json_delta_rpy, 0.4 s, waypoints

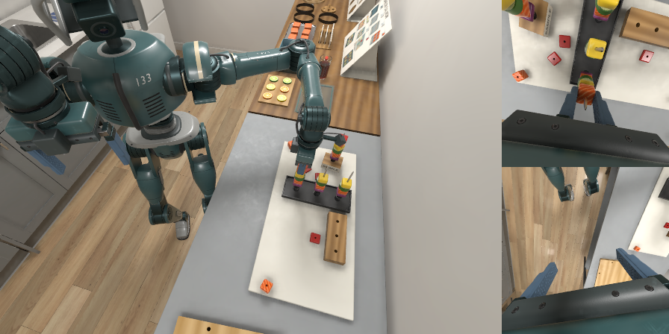R 417 -2 1292, 0 0 -100, 0 100 0, 110. L 323 485 1020, 0 0 -100, 89 -45 0, 28. Base. Camera 742 250 1659, -57 9 -81, 18 98 -1

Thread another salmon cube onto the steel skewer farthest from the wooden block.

{"right": {"position": {"x": -0.1, "y": -0.2, "z": 0.0}}, "left": {"position": {"x": 0.0, "y": 0.0, "z": -4.0}, "grip": 0.42}, "base": {"forward": 0.0, "left": -0.2, "turn_left": 0.0}}
